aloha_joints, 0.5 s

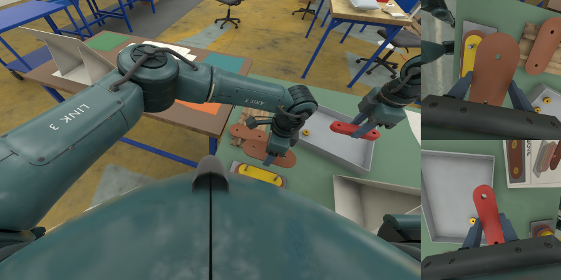R joints 101 78 -112 95 -89 79 -55, 423 -463 1020, 0 0 -100, -95 32 0, 35. L joints 88 -21 -108 66 -85 74 -24, 366 -189 972, 0 0 -100, 93 -36 0, 71. Torso joints 502. Base. Head 0 55. Camera 102 0 1419, 57 0 -82, 0 -100 0
[1.536, -0.373, -1.878, 1.155, -1.478, 1.286, -0.417, 0.64, 1.763, 1.356, -1.950, 1.658, -1.551, 1.374, -0.956, 0.32, 0.502, 0.000, 0.000, 0.000, 0.001, 0.960]

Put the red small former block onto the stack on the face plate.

[1.547, -0.346, -1.886, 1.251, -1.492, 1.270, -0.348, 0.55, 1.763, 1.356, -1.951, 1.659, -1.552, 1.375, -0.954, 0.00, 0.502, 0.000, 0.000, 0.000, 0.001, 0.959]
